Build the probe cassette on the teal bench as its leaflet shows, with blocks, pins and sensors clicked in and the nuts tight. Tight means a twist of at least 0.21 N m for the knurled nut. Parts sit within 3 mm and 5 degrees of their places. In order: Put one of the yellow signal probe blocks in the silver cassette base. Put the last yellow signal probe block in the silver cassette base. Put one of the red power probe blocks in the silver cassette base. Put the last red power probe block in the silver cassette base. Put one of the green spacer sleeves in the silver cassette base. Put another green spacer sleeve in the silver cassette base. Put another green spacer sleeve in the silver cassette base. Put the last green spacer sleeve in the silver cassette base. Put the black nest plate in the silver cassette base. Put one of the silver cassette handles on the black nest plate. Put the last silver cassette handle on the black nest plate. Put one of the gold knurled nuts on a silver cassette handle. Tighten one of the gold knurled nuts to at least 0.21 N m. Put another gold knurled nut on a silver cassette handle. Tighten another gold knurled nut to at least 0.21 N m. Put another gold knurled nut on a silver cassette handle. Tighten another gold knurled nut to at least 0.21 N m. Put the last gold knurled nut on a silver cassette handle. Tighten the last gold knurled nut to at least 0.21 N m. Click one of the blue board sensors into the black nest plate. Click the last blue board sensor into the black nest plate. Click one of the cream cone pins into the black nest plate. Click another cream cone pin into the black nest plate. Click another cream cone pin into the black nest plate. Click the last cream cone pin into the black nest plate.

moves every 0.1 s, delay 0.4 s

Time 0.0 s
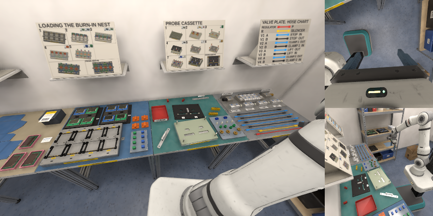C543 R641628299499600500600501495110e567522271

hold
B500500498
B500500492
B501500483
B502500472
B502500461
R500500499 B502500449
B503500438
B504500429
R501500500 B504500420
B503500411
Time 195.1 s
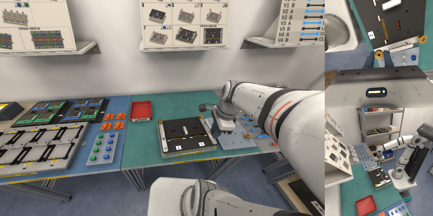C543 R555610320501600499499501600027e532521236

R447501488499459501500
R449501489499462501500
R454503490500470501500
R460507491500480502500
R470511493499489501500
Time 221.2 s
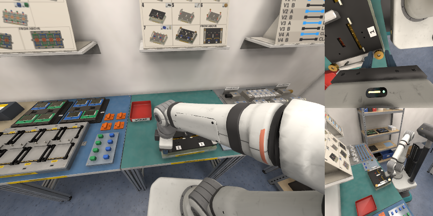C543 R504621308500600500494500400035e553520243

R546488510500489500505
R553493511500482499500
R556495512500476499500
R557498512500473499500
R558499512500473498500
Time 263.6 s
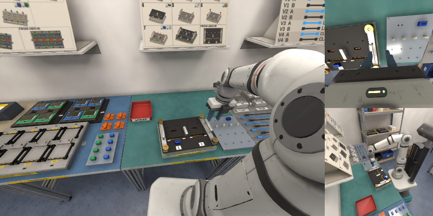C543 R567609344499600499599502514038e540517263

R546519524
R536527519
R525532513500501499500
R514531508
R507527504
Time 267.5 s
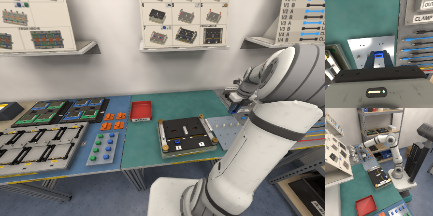C543 R600614363500600500599500512025e556522288

R456501468500499500500
R456502468
R456502468500499501500
R456502469
R457503469499499501500
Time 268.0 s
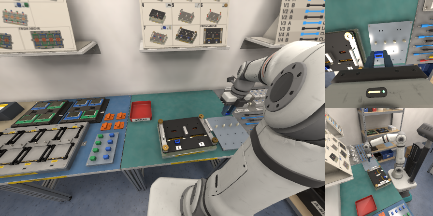C543 R580605348500600500599500514025e543517269

R458505471
R465513476500499501500
R474521482
R484524489
R492522495
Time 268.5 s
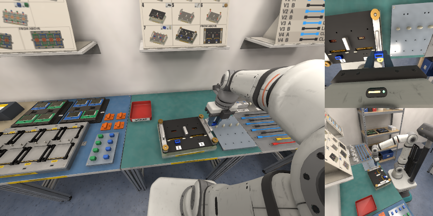C543 R558607331500600500599500515025e535518246

R497516498
R499511500
hold
hold
hold
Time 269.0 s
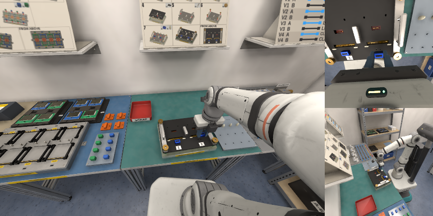C543 R546616322500600500599500516025e536520238

R500500500
R500502500
R500505500
R500506500
R500505500
R500505500
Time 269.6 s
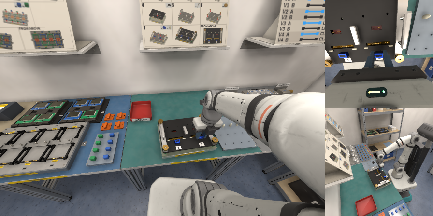C543 R546619322500600500599500516025e537519240

R500506500
R500506500
R500507500
R500506500
R500507500
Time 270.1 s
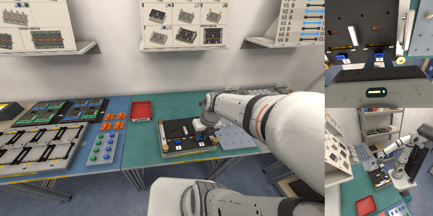C543 R546622322500600500599500516025e537519241

R500507500
R500508500
hold
hold
R500503500
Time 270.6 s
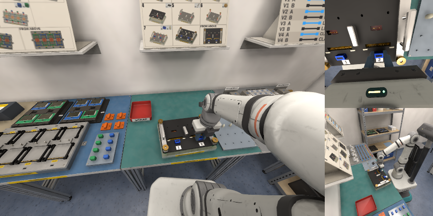C543 R546623322500600500599500516025e537519242

R500501500
R500499500
R500498500
hold
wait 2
R500500500
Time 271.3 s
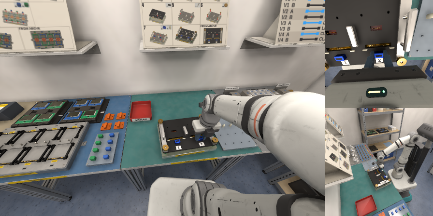C543 R546623322500600500599500516025e537519242

hold
hold
hold
R500500500500500500510
R500500500500500500508
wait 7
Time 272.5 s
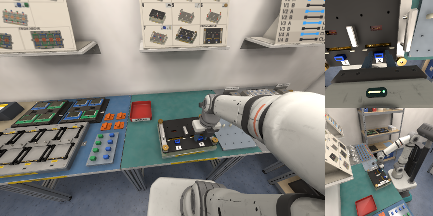C543 R546623322500600500599500516035e537519242

R500493500
R500485500
R501477500
R504473503
R513474510
R523480517499500500491
R532489525
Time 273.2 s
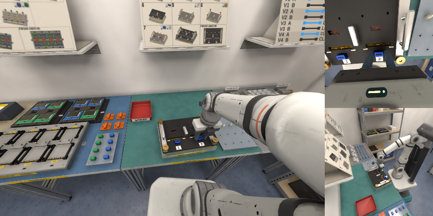C543 R546620322500600500599500516033e537519240

R538496530
R541501532
R541505532
R538511530
R534517527
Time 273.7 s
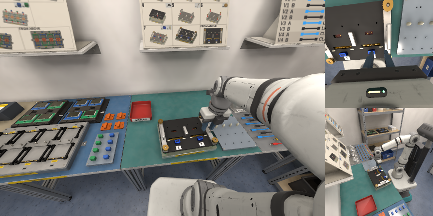C543 R552609327499600500599501516030e535519245

R526524520
R518528514
R510527508
R505522504
R502515501
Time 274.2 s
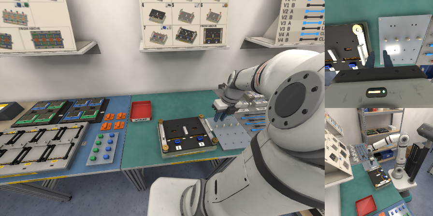C543 R573612343499600499599501516024e542517267

R500510500
R500505500
hold
hold
hold
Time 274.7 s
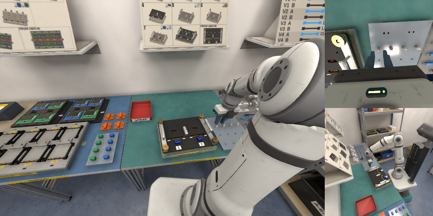C543 R580625349499600499599501516024e547519277

R499505501
R498510501
R498515501
R499516500
R500513500
R500508500
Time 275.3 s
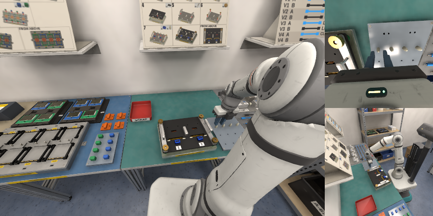C543 R580627349500600500599501516024e547519278

R500504499
hold
R500500500
R500500500500500500476
hold
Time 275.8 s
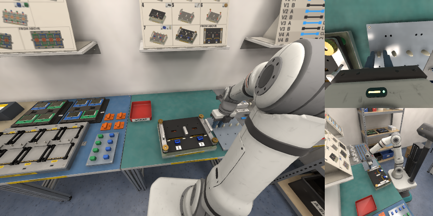C543 R579633349499600499599501516024e549520282

hold
hold
hold
hold
hold
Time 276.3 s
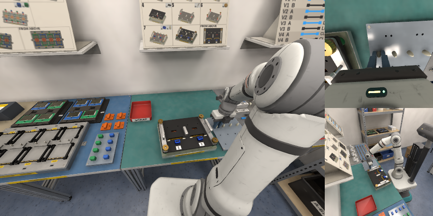C543 R579634349499600499599501516012e549520282

hold
R500495500
R500490500
R499484500
R499478500
R496467499
R491460499
R482457498
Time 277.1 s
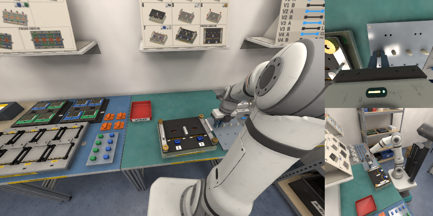C543 R579631349499600499599501516011e548520281

R473461497
R462472496
R454485495
R450496495
R448502494
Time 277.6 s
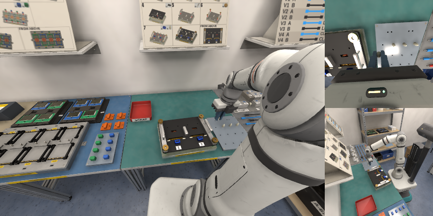C543 R573613348500600500599500516011e543518271

R447504494
R446504494
R446505494
R446505494
R448506494
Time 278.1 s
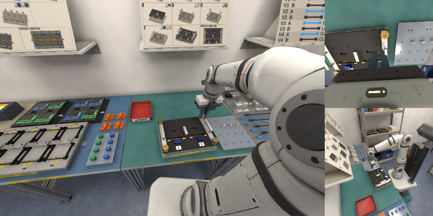C543 R549608345500600499599500516011e539517260

R450508494
R456511495
R463514496
R473516498
R482517498
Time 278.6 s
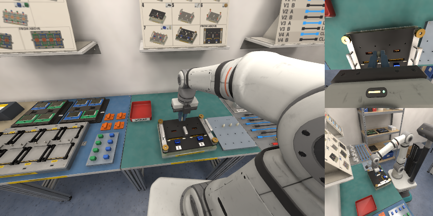C543 R524610342501600499599499516011e540517258

R490514499
R496510500
R499505500
hold
hold
